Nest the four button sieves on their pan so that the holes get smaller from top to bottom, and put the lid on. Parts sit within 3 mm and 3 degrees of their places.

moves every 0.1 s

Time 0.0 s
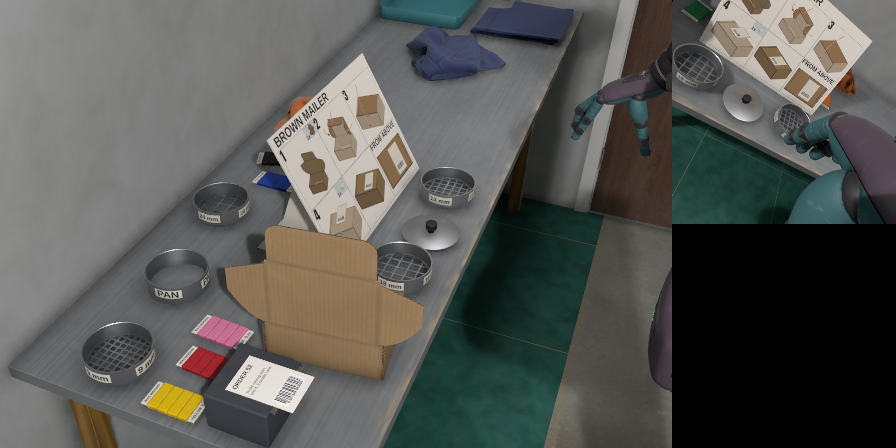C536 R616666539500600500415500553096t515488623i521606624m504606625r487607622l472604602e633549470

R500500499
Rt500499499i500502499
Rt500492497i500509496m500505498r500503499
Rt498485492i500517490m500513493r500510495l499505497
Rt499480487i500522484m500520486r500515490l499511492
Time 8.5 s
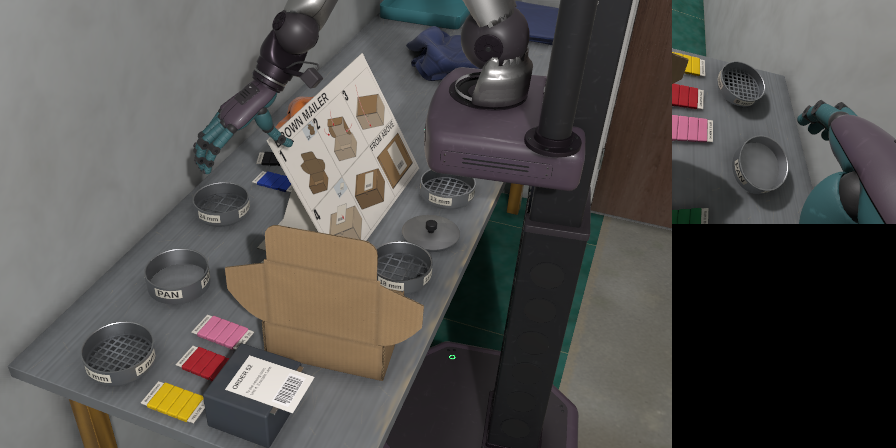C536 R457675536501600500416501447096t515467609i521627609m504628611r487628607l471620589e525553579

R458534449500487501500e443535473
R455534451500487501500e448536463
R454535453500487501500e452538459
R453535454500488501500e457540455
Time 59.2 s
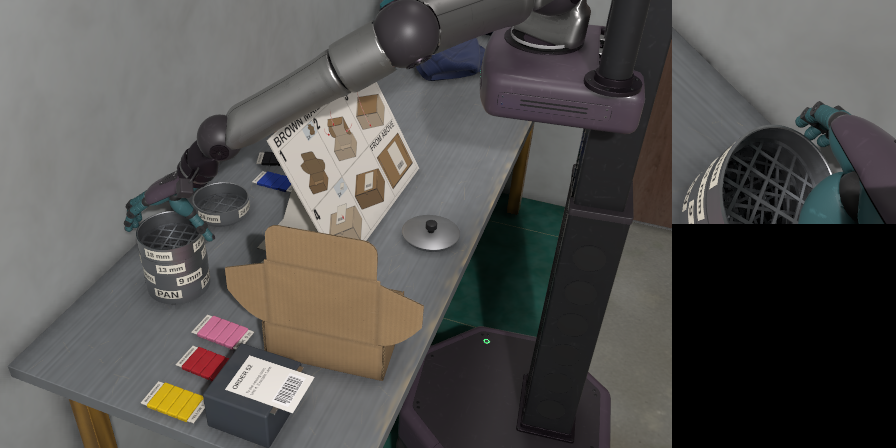C536 R421708531501600500402501522096t516467611i522626610m504623614r488623611l471619591e522610524

Rt500496496r500507495l499506494
hold
hold
R500495502
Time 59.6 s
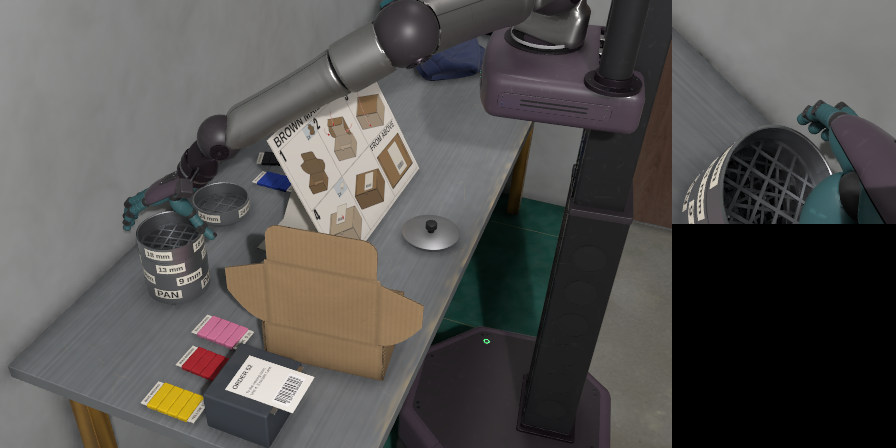C536 R421708531501600500402501522096t515467609i522627609m504628611r487628608l470623586e522610524

R500486502499500499500
R502472510499497499500
R505461521499491499500
R510460534500485500500
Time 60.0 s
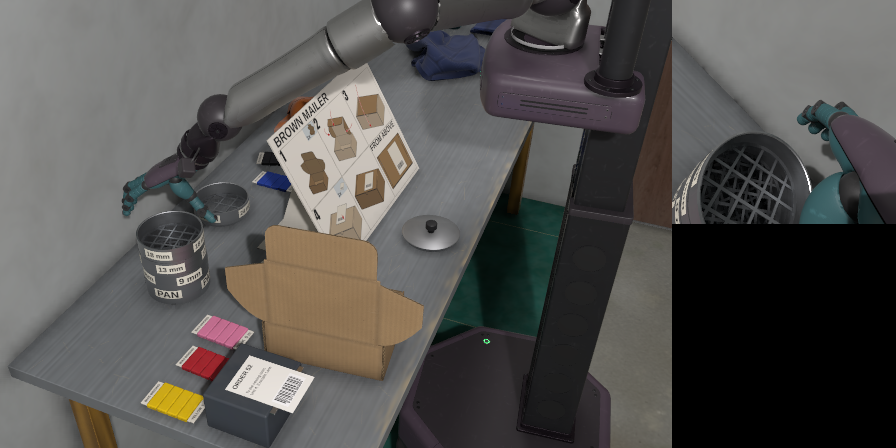C536 R422699534501600499401501517096t515467609i522627609m504628611r488628608l470623586e521601526

R514466543500480500500
R516476547500476500500
R515482547500474500500
R514487545500474500500
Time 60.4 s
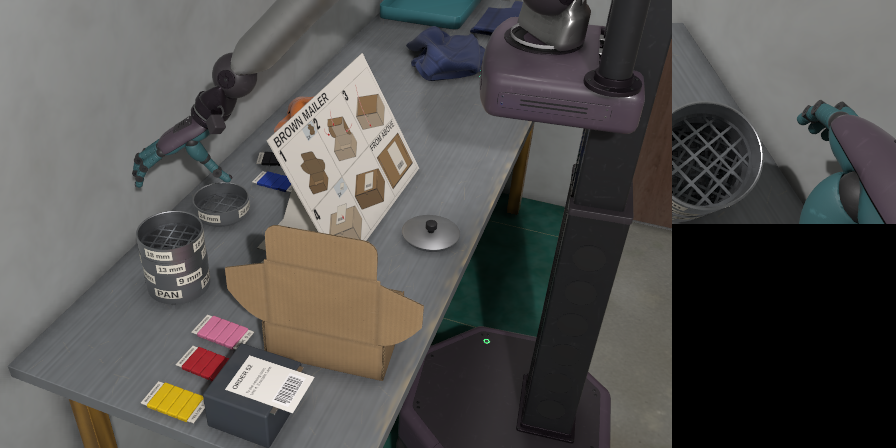C536 R427692549502600500400502492096t515467609i522627609m504628611r488628608l470623586e513577552

R512492543500474500500
R511498542499474500500
R511503543499474501500
R510508543499474501500
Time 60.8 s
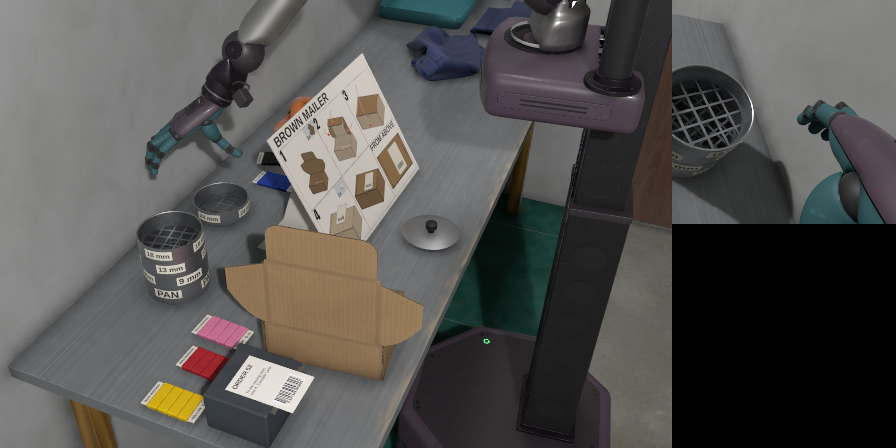C536 R431690562501600501407501464096t515467609i522627609m504628611r488628608l470623586e511573585

R509512544499474501500
R508517543499474500500
R507520544499474500500
R505525544499474500500e507536550
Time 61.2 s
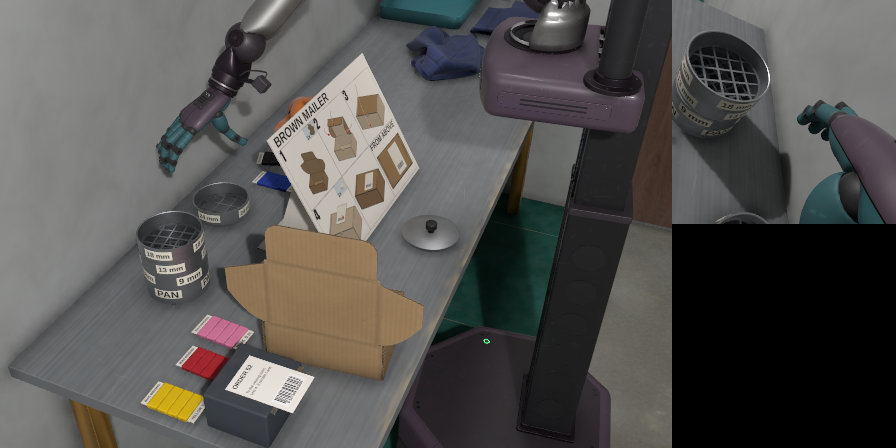C536 R434695575500600501421501439096t515467609i522627609m504628611r488628608l470623586e513581609

R504530544499475500500
R502538541499475500500
R501547536499477500500
R501549528499481500500
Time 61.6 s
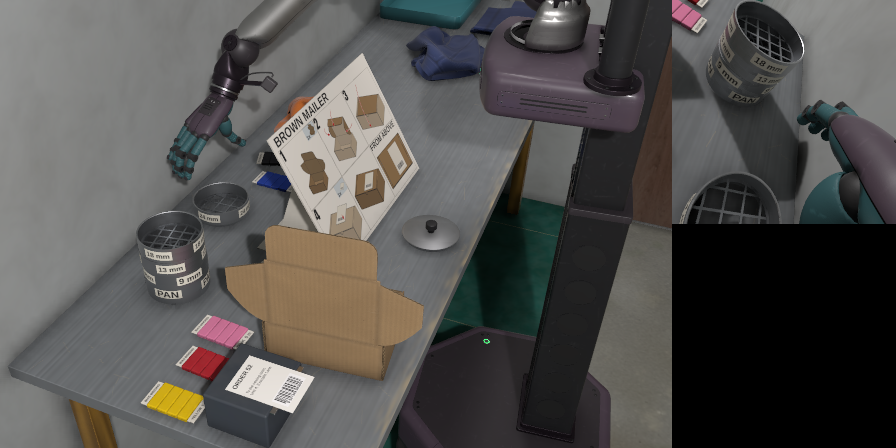C536 R435707588500600500440500420096t515467609i522627609m504628611r488628608l470623586e514596621

R501545519499487500500
R501533511500492500500
R500520505
hold
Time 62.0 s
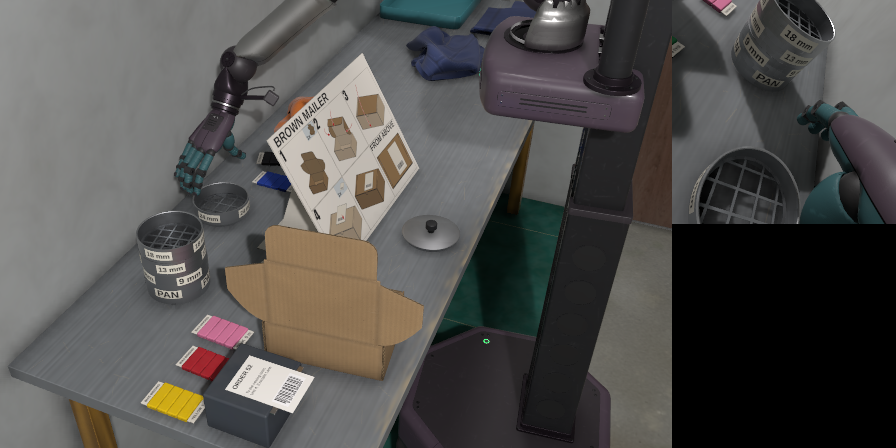C536 R435717591500600500448500415096t515467609i522627609m504628611r488628608l470623586e513609622

hold
hold
R499504502
R499513502
R499524502
